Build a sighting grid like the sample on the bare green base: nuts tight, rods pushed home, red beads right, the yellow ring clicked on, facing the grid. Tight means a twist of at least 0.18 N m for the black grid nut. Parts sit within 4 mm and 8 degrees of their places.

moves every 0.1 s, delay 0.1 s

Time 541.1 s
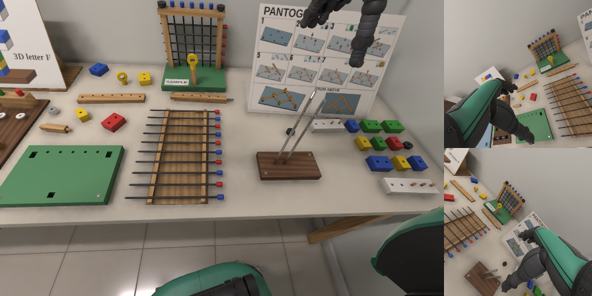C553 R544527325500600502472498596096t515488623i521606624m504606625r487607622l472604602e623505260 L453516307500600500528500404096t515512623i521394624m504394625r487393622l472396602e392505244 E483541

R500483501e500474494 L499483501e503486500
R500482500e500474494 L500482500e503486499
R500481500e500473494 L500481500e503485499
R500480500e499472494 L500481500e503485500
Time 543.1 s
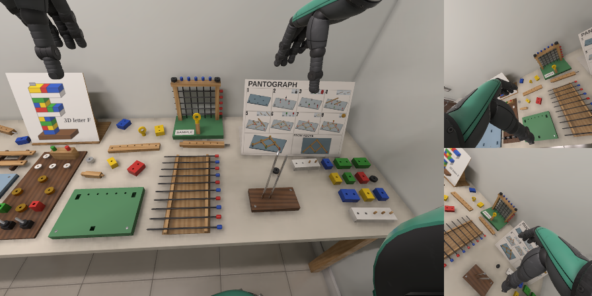C546 R539537340500600501471499596096t515488623i521606624m504606625r487607622l472604602e616499268 L448526322500600499529499404096t515512623i521394624m504394625r487393622l472396602e394522260 E483541

E552482
E567476
E561478
hold
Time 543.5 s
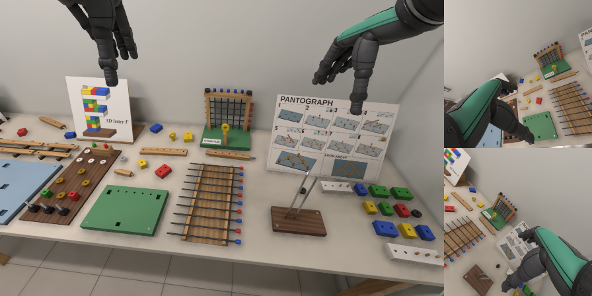C542 R560538330500600501490499599096t515488623i521606624m504606625r487607622l472604602e622500244 L467527330500600499510499400096t515512623i521394624m504394625r487393622l472396602e402523279 E494537

hold
hold
hold
hold
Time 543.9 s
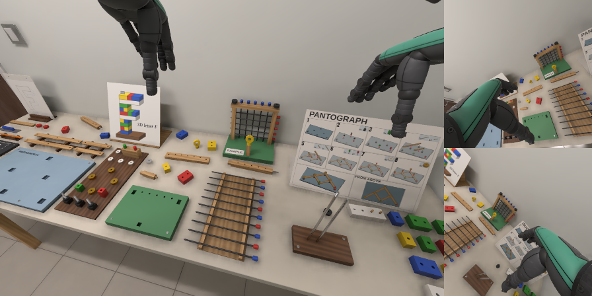C540 R569539324500600501500499600096t515488623i521606624m504606625r487607622l472604602e623501232 L477528333500600499500499400096t515512623i521394624m504394625r487393622l472396602e407524289 E500535

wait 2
R501499500
R504498501501500500500
R509495503502499500500
R517493506503497500500e509519499
R524492509504496501500e513529500
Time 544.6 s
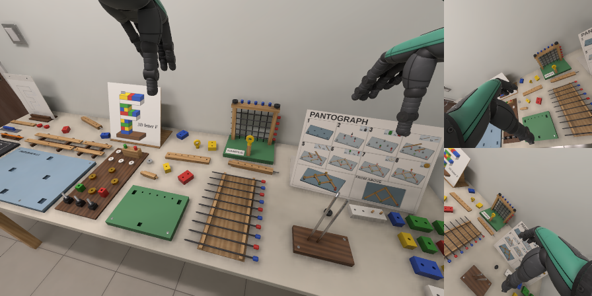C540 R572538325500600503499497600096t515488623i521606624m504606625r487607622l472604602e624502232 L477528333500600499500499400096t515512623i521394624m504394625r487393622l472396602e407524289 E500535

R531493511505496501500e514536501
R537495512505495500500e514542502
R540500513505494500500
R540506514504493500500
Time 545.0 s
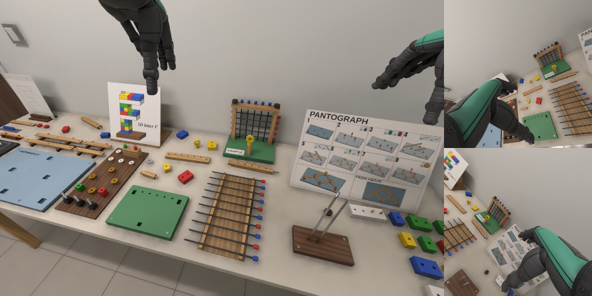C540 R585535329498600509492491599096t515488623i521606624m504606625r487607622l472604602e629516232 L477527333500600499500499400096t515512623i521394624m504394625r487393622l472396602e407524289 E500535

R538513514504492500500
R534520515503491500500e500557516
R527526516502490500500e495553519
R520530517501489499500e491547520
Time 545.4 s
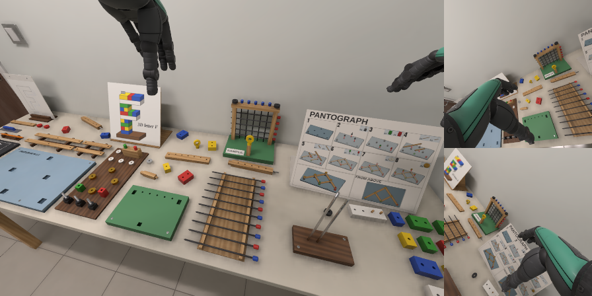C540 R600542336496599514481486597096t515488623i521606624m504606625r487607622l472604602e631539237 L477528333500600499500499400096t515512623i521394624m504394625r487393622l472396602e407524289 E500535

R512532517501489499500e488543521
R504531516500489499500e485539522
R499527514500489499500e485533520
R496523512500490500500e486525517
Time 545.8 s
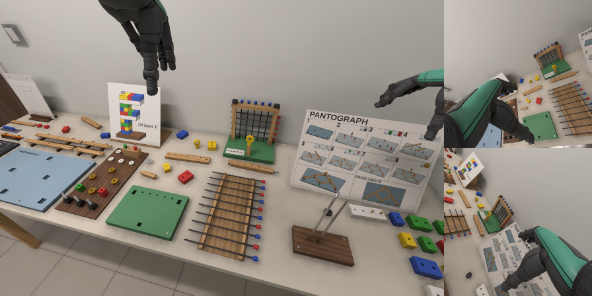C540 R604555342494599514466485593096t515488623i521606624m504606625r487607622l472604602e626557246 L477528333500600499500499400096t515512623i521394624m504394625r487393622l472396602e407524289 E500535

R495518509500493500500e488519513
R496510506500496500500e492511508
R498505503501498499500e496505504
R499501500
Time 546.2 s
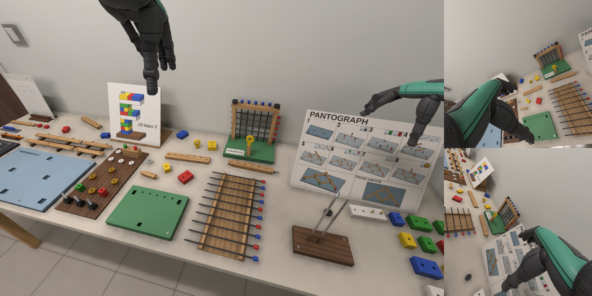C540 R603561346493599513457485589096t515488623i521606624m504606625r487607622l472604602e621565251 L477528333500600499500499400096t515512623i521394624m504394625r487393622l472396602e407524289 E500535

R500499499500500500500
hold
hold
hold
Li501500500r500511501l500502501
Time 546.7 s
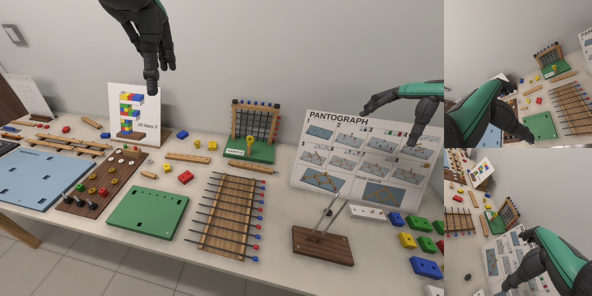C540 R603561346493599513457485589096t515488623i521606624m504606625r487607622l472604602e621566252 L477528333500600499500499400096t515512623i521394624m504394625r487393622l472396602e407524289 E500535

Li502500500m501500500r500542494l502524507
Lm502500500r502564467l506554496
Li502500500r503553447l507562469
Lr502526452l504540454
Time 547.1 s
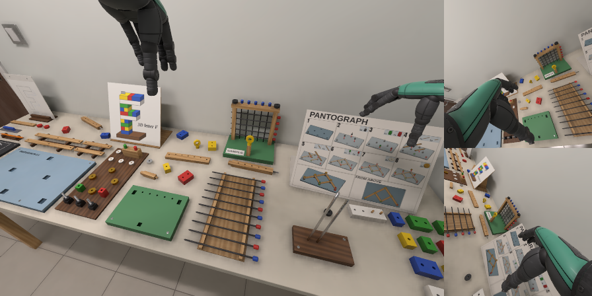C540 R603561346493599513457485589096t515488623i521606624m504606625r487607622l472604602e621566252 L477528333500600499500499400096t515512623i523394624m505394625r488448605l476435607e407524289 E500535

Ll502514464
Lr500500493l501500484
Lr500500498l501500497
Ll501500498 B503498495
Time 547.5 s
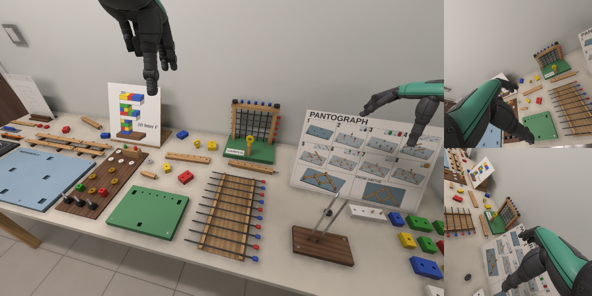C540 R603561346493599513457485589096t515488623i521606624m504606625r487607622l472604602e621566252 L477528333500600499500499400096t515512623i524395624m506394625r490460567l479461563e407524289 E500535

Lr500499499l500500498 B510493481
B520485463
Ll500500498 B528479448
B532476441
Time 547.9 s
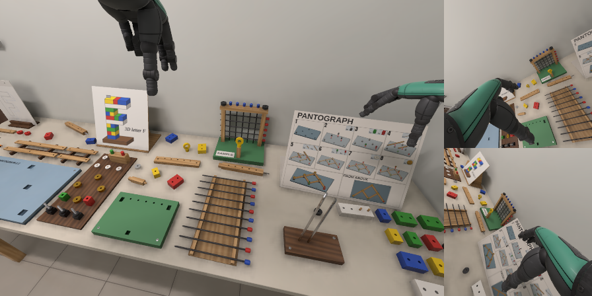C540 R603560346494599514457485589096t515488623i521606624m504606625r487607622l472604602e621566254 L477527333501600500500500400096t515512623i524395624m506394625r490460566l478461561e406524287 E500535

B531476441
Ll500500499 B526480450
B517487465
R496496495 B507494484
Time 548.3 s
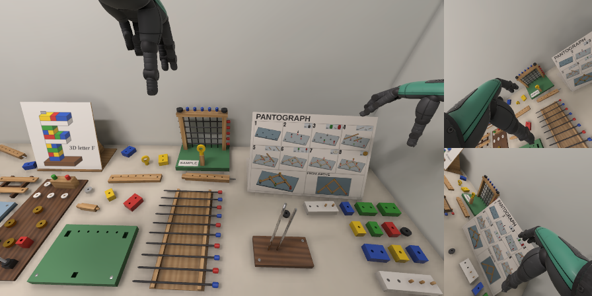C540 R603562346493599513457485589096t515488623i521606624m504606625r487607622l472604602e619566251 L477528333500600499500499400096t515512623i524395624m506394625r490460566l478461560e405524285 E500535

hold
hold
hold
hold
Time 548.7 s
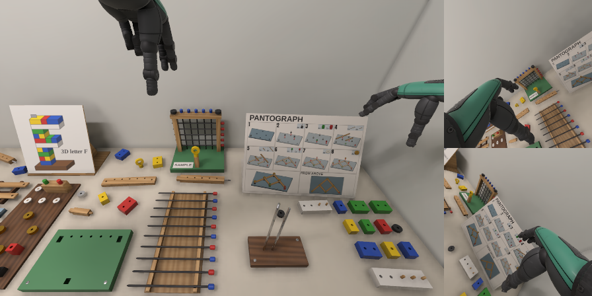C540 R603561346494599514457485589096t515488623i521606624m504606625r487607622l472604602e622566252 L477527333500600500500500400096t515512623i524395624m506394625r490460566l478461560e408524289 E500535

hold
hold
hold
hold
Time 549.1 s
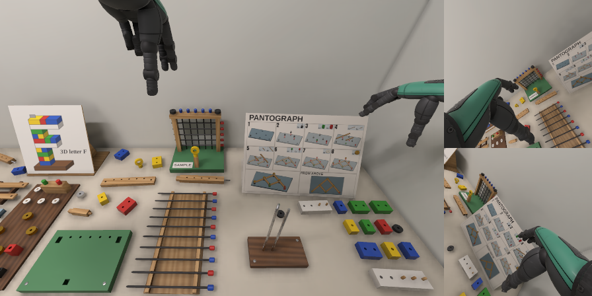C540 R603561346493599513457485589096t515488623i521606624m504606625r487607622l472604602e621566252 L477528333500600499500499400096t515512623i524395624m506394625r490460566l478461560e407524288 E500535

hold
hold
L503513506501500502500t500495501i500509501m500506500e496498497
L504528512502500504500t500489501i500514501m500511500e493494494
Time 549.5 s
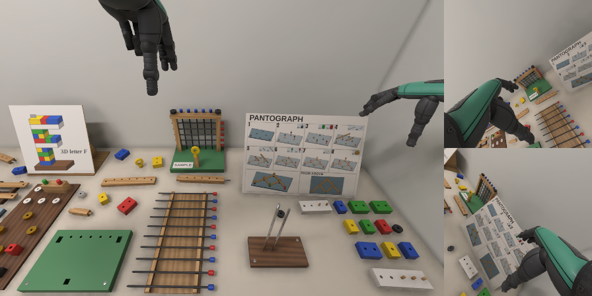C540 R603561346493599513457485589096t515488623i521606624m504606625r487607622l472604602e621566252 L477528333500600499500499400096t515512623i524395624m506394625r490460566l478461560e407524289 E500535

L505541517503500506500t500489501i500514501m500512500e495498496
L506548519503500507500t500488500i500511500m500512500e501507502
L507552521504500507500t500488500i500511500m500512500
L508553522504500507500t500487500i500511500m500512500
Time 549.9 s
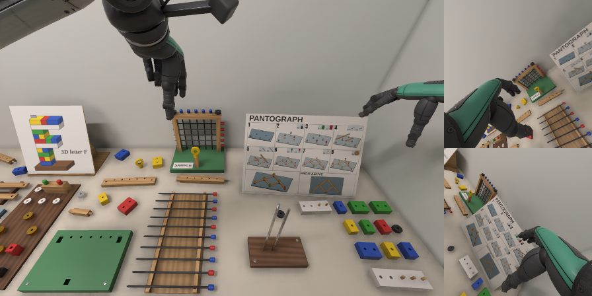C540 R603562346493599513457485589096t515488623i521606624m504606625r487607622l472604602e621566252 L479546340491600503500503400073t515498624i524412626m506408625r490460566l478461560e406524288 E500535

L508554521504500508500t500487500i500511500m500512500
L508553521504499508500t500488500i500511500m500512500
L508553521505499507500t500490500i500505500m500510500e515517510
L508553521505500507500t500498500i500504500m500505500e515518509
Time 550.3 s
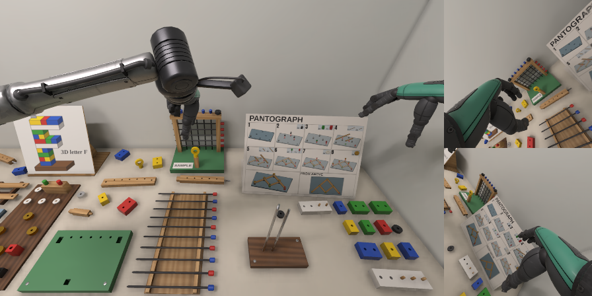C540 R603562346493599513457485589096t515488623i521606624m504606625r487607622l472604602e621566252 L482568349480598508500508400044t515483624i524426626m506423625r490460566l478461560e410532292 E500535

L507553521504500508500t500498500m500503500e517523509
L507552522504500508500i500503500
L508553522504500507500t501489498i499506498m500506498r500500498l501499498
L508552521505500507500t500499500i500501500m500501500r500501500l501500500
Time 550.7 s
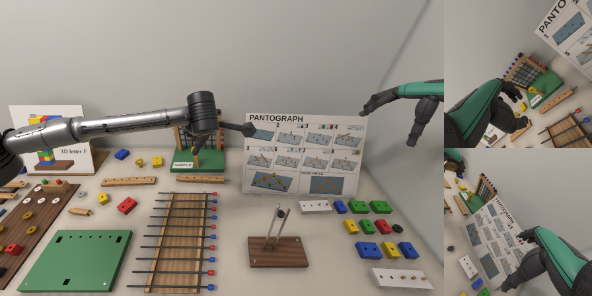C540 R603561346494599513457485589096t515488623i521606624m504606625r487607622l472604602e621566252 L485589358470594513498513401037t515480624i524428626m506428625r490460566l478461560e418540295 E500535

L508553521505499507500t500499500i500499500r500501500e526521506
L508553522505499507500t499503501r500500501l500500501e531521506
L508553522504500508500e534522504
L507553521504500508500i500499500e536525501
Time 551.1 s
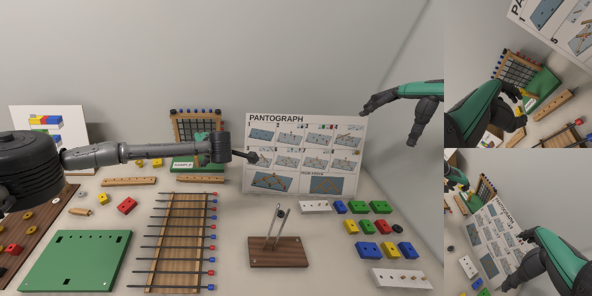C540 R603561346494599513457485589096t515488623i521606624m504606625r487607622l472604602e621566252 L488611367460590518497519402034t515478624i524429625m506429625r490460566l479461560e429549298 E500535

L506552519504500507500e537526498
L506549516504500505500e536526496
L504540511503500503500
L502529505
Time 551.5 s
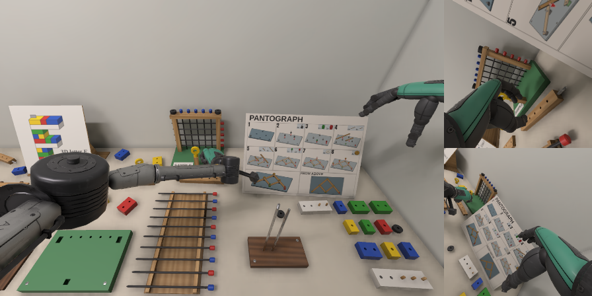C540 R603561346493599513457485589096t515488623i521606624m504606625r487607622l472604602e621566252 L490632375452585522495523403035t515478624i524428625m506429625r490460566l479461560e444560298 E500535

L500517502
L500509500
L499503501
hold
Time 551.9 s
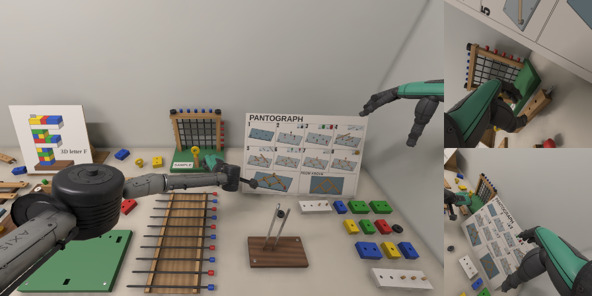C540 R603561346493599513457485589096t515488623i521606624m504606625r487607622l472604602e621566252 L490638375451584523495524403035t515478624i524428625m506429625r490460566l479461560e449565296 E500535

L500500500
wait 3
L499502499500500501500
L498505498
L498509498
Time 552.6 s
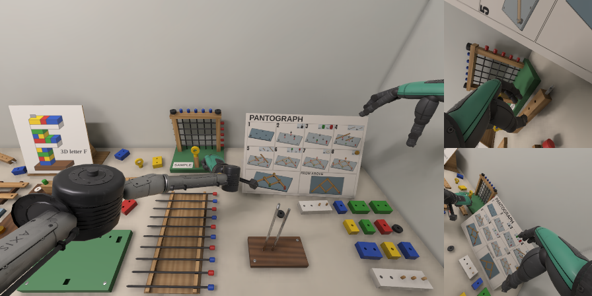C540 R603561346493599513457485589096t515488623i521606624m504606625r487607622l472604602e621566252 L490639375451584523495524403035t515478624i524428625m506429625r490460566l479461560e449565296 E500535

L499512499
L500512499
L500510500
L500507500
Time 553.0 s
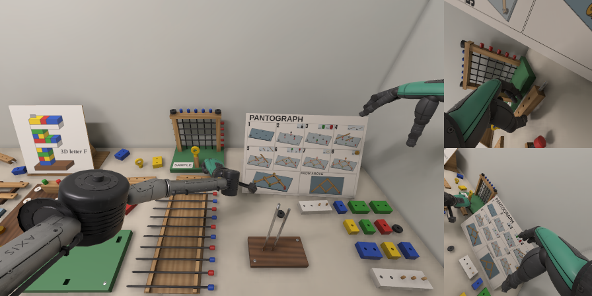C540 R603561346493599513457485589096t515488623i521606624m504606625r487607622l472604602e621566252 L490643375451584523495524403035t515478624i524428625m506429625r490460566l479461560e451567295 E500535

L500504500
hold
L499502500t502501500
hold
